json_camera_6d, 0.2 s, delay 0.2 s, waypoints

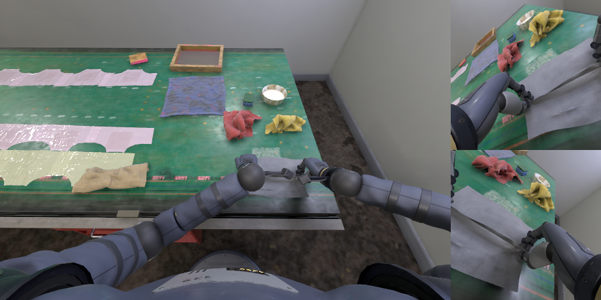R 290 103 704, -9 53 84, 1 -84 54, 1, tips 16 39 122, 24 54 125, 6 55 124, -10 42 58, -21 40 52. L 95 90 692, 7 55 83, 0 83 -55, 0, tips 12 -41 124, 25 -49 125, 6 -55 124, -10 -43 56, -22 -42 51. Base. Head 0 55. Camera 1500, 0 -57 -82
{"right": {"position": [0.290, 0.103, 0.704], "rotation": [-0.996, -0.053, -0.069, 0.008, -0.845, 0.535], "gripper": 0.001, "thumb": [0.016, 0.039, 0.122], "index": [0.024, 0.054, 0.125], "middle": [0.006, 0.055, 0.124], "ring": [-0.010, 0.042, 0.058], "little": [-0.021, 0.040, 0.052]}, "left": {"position": [0.095, 0.090, 0.692], "rotation": [0.998, -0.038, -0.059, -0.001, 0.833, -0.554], "gripper": 0.000, "thumb": [0.012, -0.041, 0.124], "index": [0.025, -0.049, 0.125], "middle": [0.006, -0.055, 0.124], "ring": [-0.010, -0.043, 0.056], "little": [-0.022, -0.042, 0.051]}, "base": [0.000, 0.000, 0.000], "head": [0.001, 0.960]}

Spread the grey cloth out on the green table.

{"right": {"position": [0.290, 0.108, 0.707], "rotation": [-0.996, -0.056, -0.070, 0.009, -0.839, 0.545], "gripper": 0.000, "thumb": [0.017, 0.054, 0.116], "index": [0.021, 0.045, 0.122], "middle": [0.005, 0.045, 0.120], "ring": [-0.010, 0.043, 0.056], "little": [-0.021, 0.041, 0.051]}, "left": {"position": [0.095, 0.090, 0.692], "rotation": [0.997, -0.043, -0.056, 0.005, 0.836, -0.549], "gripper": 0.000, "thumb": [0.018, -0.062, 0.115], "index": [0.021, -0.039, 0.121], "middle": [0.005, -0.047, 0.120], "ring": [-0.010, -0.043, 0.055], "little": [-0.021, -0.041, 0.052]}, "base": [0.000, 0.000, 0.000], "head": [0.000, 0.960]}
